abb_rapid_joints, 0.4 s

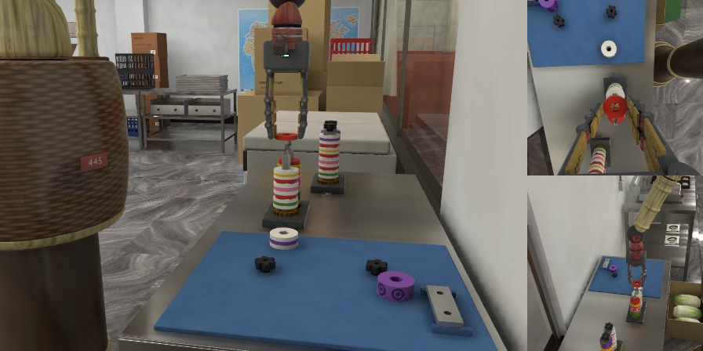R joints -36 17 41 93 0 27 -75, 449 305 209, 1 0 -100, -93 -37 0, 47. Torso joints 490. Base. Camera 935 -570 361, -51 82 -25, 85 53 0
MoveAbsJ [-36.1,17.5,41.4,93.2,-0.4,27.4,-75.2], vmax, fine, tool0;
g_MoveTo 46.9;
Set_torso [490.4];
Set_base [0.0,0.0,0.0];

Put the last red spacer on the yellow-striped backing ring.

MoveAbsJ [-36.0,20.6,42.6,91.5,-0.4,24.8,-75.3], vmax, fine, tool0;
g_MoveTo 38.1;
